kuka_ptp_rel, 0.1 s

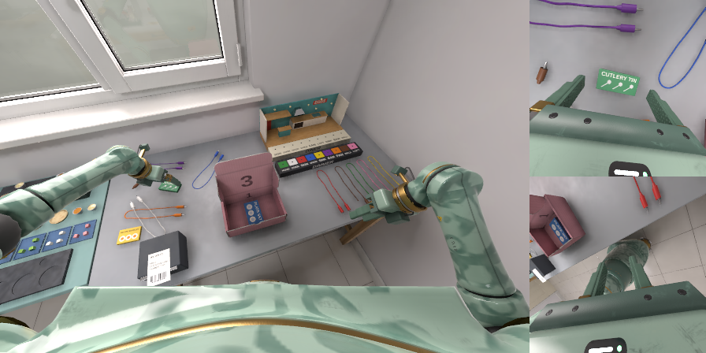R joints -3 33 7 127 110 -134 74, 316 -278 169, 7 38 -92, 2 -92 -38, 40. L joints 46 53 -62 72 83 -65 26, 513 413 54, 26 -5 -96, -15 -99 1, 110. Torso joints 426. Base. Head 0 54. Camera 111 0 653, 58 0 -81, 0 -100 0

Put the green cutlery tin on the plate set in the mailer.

R: PTP_REL {A1 -0.06, A2 0.00, A3 0.04, A4 0.06, A5 0.00, A6 0.01, A7 -0.01}
L: PTP_REL {A1 -0.35, A2 -1.76, A3 0.07, A4 -3.04, A5 -0.31, A6 1.46, A7 -2.16}
L: GRIP(107.0)
